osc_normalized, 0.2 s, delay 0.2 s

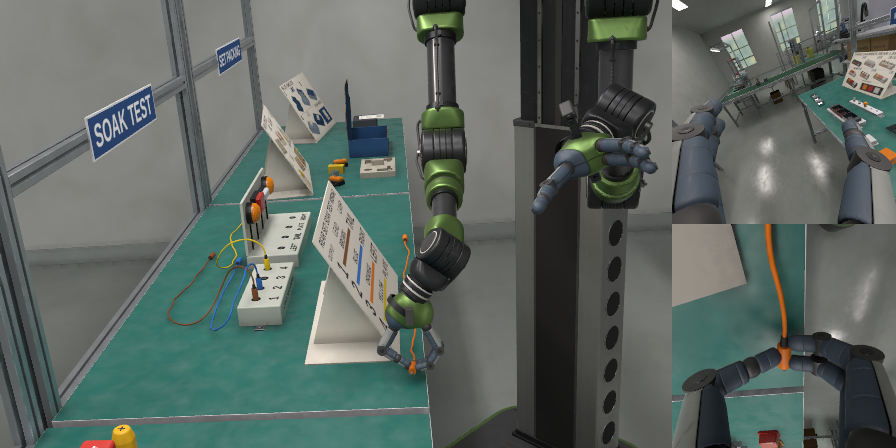R 549 88 816, 12 13 -98, -70 71 0, 6, tips 0 -11 127, 12 13 130, -12 11 130. L 572 464 1253, 81 58 -7, 50 -75 -43, 126, tips 0 75 145, 12 -74 147, -12 -74 147. Base. Camera 1453 984 1556, -61 -73 -32, -75 66 -9

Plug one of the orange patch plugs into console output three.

[-0.001, -0.002, 0.017, -0.007, 0.002, 0.000, 1.00, 0.000, 0.000, 0.000, 0.000, 0.000, 0.000, 0.000, 0.000, 0.000, 0.000, 0.000, 0.000, 0.000, 0.000, 0.000, -1.00, 0.000, 0.000, 0.000, 0.000, 0.000, 0.000, 0.000, 0.000, 0.000, 0.000, 0.000, 0.000]
